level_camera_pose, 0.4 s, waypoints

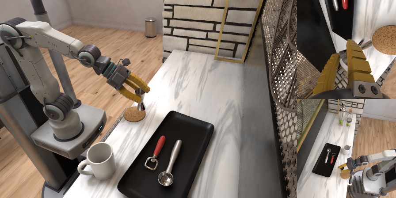R -34 443 586, 76 64 -13, -63 77 11, 35. Camera 1489, -2 62 78, 100 3 0
R492611396576564487437577511035

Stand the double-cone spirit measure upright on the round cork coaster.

R483618403576564491436577507023
